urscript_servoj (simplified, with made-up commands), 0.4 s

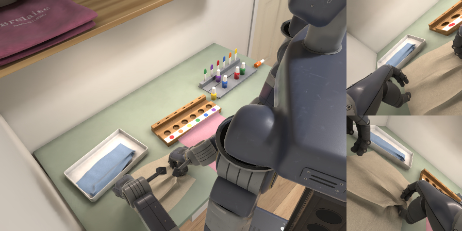R joints 1 16 -73 88 -23 -90 89, 367 41 14, 3 3 -100, 95 -30 2, 22, tips 16 31 122, 23 67 124, 6 69 124, -10 40 58, -21 40 53. L joints 86 42 -109 100 37 -46 7, 448 219 41, 1 -4 -100, -94 33 -2, 21, tips 15 -29 124, 24 -65 125, 6 -65 126, -10 -40 66, -21 -39 60. Torso joints 616. Base. Camera 25 518 895, 41 -58 -70, -86 -51 -8
right: servoj([0.0223, 0.2765, -1.2685, 1.5299, -0.4047, -1.5641, 1.5550])
right: rq_move(197)
right: set_thumb([0.016, 0.031, 0.122])
right: set_index([0.023, 0.067, 0.124])
right: set_middle([0.006, 0.069, 0.124])
right: set_ring([-0.010, 0.040, 0.058])
right: set_little([-0.021, 0.040, 0.053])
left: servoj([1.4993, 0.7349, -1.9042, 1.7395, 0.6500, -0.8085, 0.1218])
left: rq_move(200)
left: set_thumb([0.015, -0.029, 0.124])
left: set_index([0.024, -0.065, 0.125])
left: set_middle([0.006, -0.065, 0.126])
left: set_ring([-0.010, -0.040, 0.066])
left: set_little([-0.021, -0.039, 0.060])
set_torso([0.616])
set_base([0.000, 0.000, 0.0000])

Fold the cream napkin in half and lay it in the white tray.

right: servoj([0.0140, 0.2836, -1.2634, 1.5403, -0.3975, -1.5795, 1.5501])
right: rq_move(184)
right: set_thumb([0.015, 0.025, 0.124])
right: set_index([0.024, 0.066, 0.125])
right: set_middle([0.006, 0.068, 0.125])
right: set_ring([-0.010, 0.041, 0.062])
right: set_little([-0.021, 0.039, 0.057])
left: rq_move(199)
left: set_thumb([0.015, -0.028, 0.124])
left: set_middle([0.006, -0.064, 0.126])
